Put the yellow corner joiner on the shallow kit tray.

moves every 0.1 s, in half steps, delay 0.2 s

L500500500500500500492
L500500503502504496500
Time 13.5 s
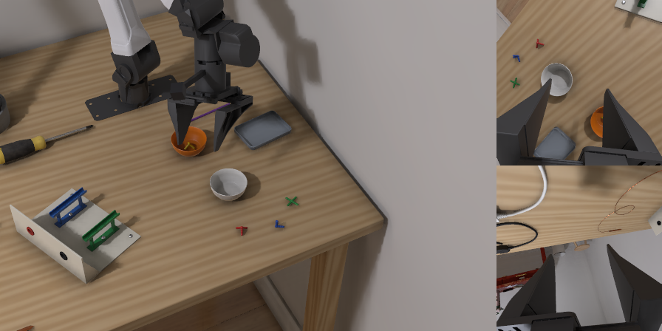C546 R331765442558573464562489578075 L480768514502587451415527544075

L499500508504510492492
L499500516510516486500
L498496518512524479492
L502494523514528475500
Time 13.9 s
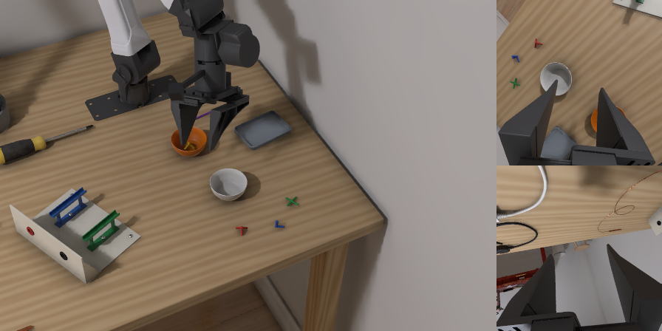C546 R331765442558573464562489578075 L479768515502588452417528548059

L500492524515532473492
L497494524515532473500
L497494524515532473492
L497496524515532473500
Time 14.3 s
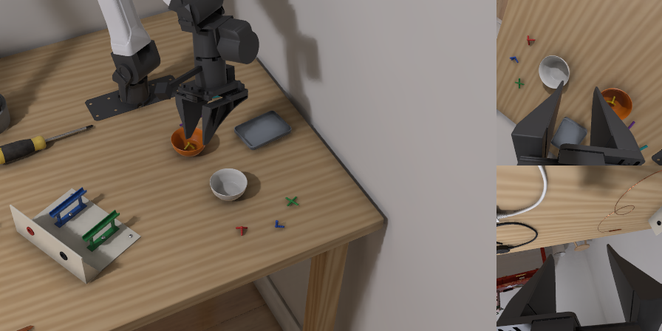C546 R331765442558573464562489578075 L479769519507592460431533565043

L497496524515534473492
L496498522515534473500
L496498522515532473490
L496498522515532473500
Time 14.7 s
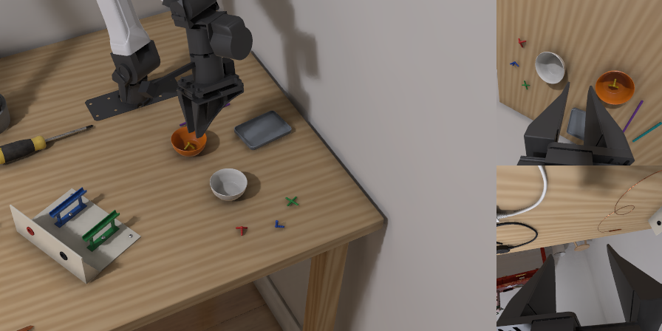C546 R331765442558573464562489578075 L478769524514594468452535580027

L494500523516532474500
L493506525519532475500
L491510526519532475500
L489514527519532475500
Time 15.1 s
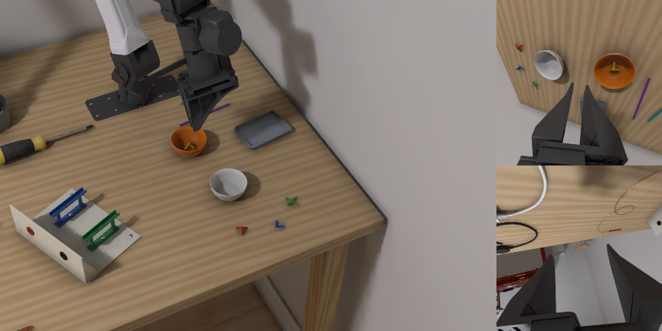C546 R331765442558573464562489578075 L478769527525593472475534591017

L491514526517532476500
L493514525517532476500
L495516521516532474500
L495518518516532474500
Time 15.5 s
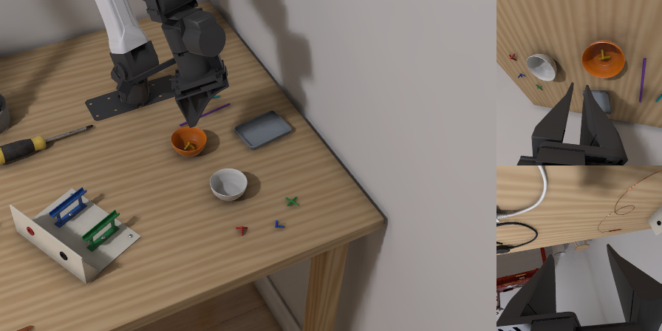C546 R331765442558573464562489578075 L476771532534591477498525597017

L497520517516532474500
L499522516516532474500
L498524514516532474500
L498522511513528476500
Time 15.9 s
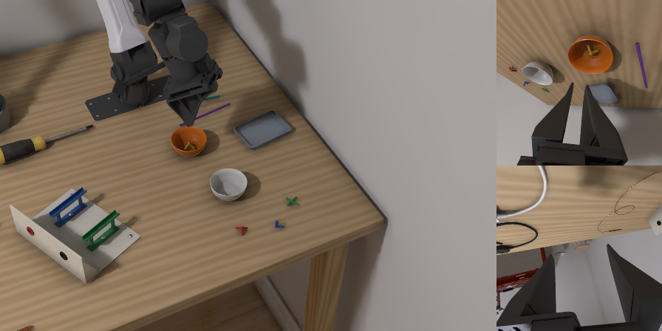C546 R331765442558573464562489578075 L475774535543588479521513597017

L499520508511522480500
L499520506506514488500
L500522503
L500518503
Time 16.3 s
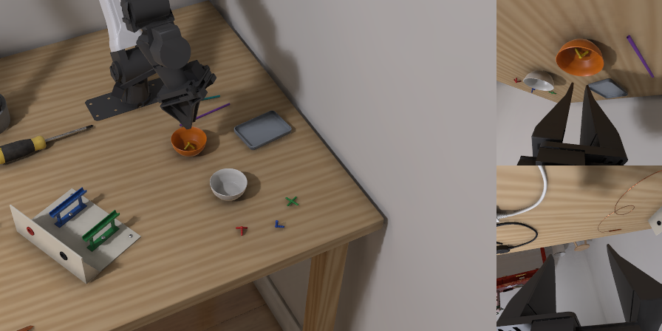C546 R331765442558573464562489578075 L475777537551583478537502593017

L501512502
hold
hold
L501506502
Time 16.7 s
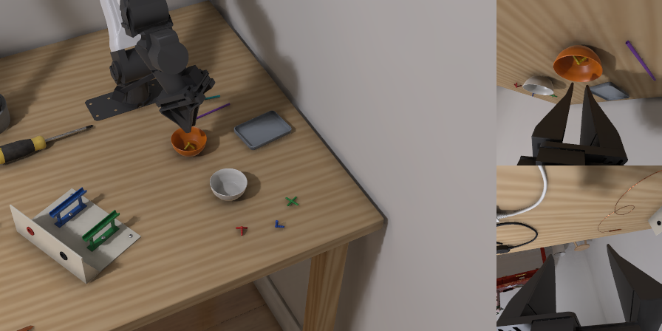C546 R331765442558573464562489578075 L474780537551583478539501592017

L500520497
L501534492501500502500
L503540493
L502536496
L502528499
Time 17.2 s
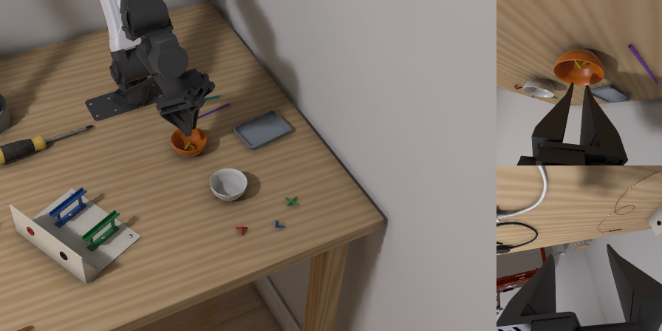C546 R331765442558573464562489578075 L475782536551583477539501592017

L500522500
L501516502
L500510503
hold
